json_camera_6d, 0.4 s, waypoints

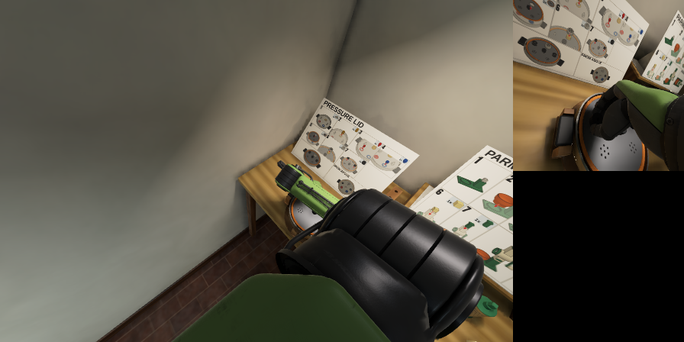R 199 104 788, 0 58 82, 98 -17 12, 18, tips 14 30 124, 24 63 125, 6 64 125, -10 43 56. Base. Head -37 54. Camera 785, 0 -58 -81
{"arm": {"position": [0.199, 0.104, 0.788], "rotation": [-0.207, -0.798, 0.566, 0.978, -0.170, 0.118], "gripper": 0.018, "thumb": [0.014, 0.030, 0.124], "index": [0.024, 0.063, 0.125], "middle": [0.006, 0.064, 0.125], "ring": [-0.010, 0.043, 0.056]}, "base": [0.000, 0.000, 0.000], "head": [-0.650, 0.950]}

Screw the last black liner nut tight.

{"arm": {"position": [0.201, 0.104, 0.788], "rotation": [-0.178, -0.802, 0.570, 0.984, -0.152, 0.094], "gripper": 0.004, "thumb": [0.016, 0.040, 0.122], "index": [0.023, 0.058, 0.124], "middle": [0.006, 0.058, 0.123], "ring": [-0.010, 0.044, 0.055]}, "base": [0.000, 0.000, 0.000], "head": [-0.650, 0.949]}
